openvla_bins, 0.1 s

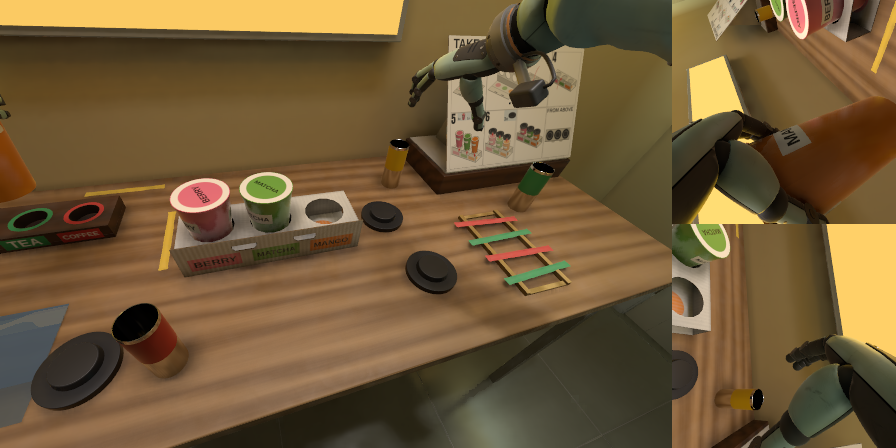R 166 -171 424, 16 40 90, -78 -51 36, 81, tips 13 -14 101, 17 92 102, 3 93 104. L -451 -125 318, -51 -19 84, -84 34 -43, 79, tips 13 7 104, 18 -85 106, 4 -84 106. Base. Head -17 31. Camera 431, 7 -72 -69

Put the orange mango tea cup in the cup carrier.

128 128 128 128 128 128 255 128 128 128 128 128 128 128 128 128 146 127 130 129 125 125 202 128 128 128 128 128 128 128 128 128 128 128 128 128 128
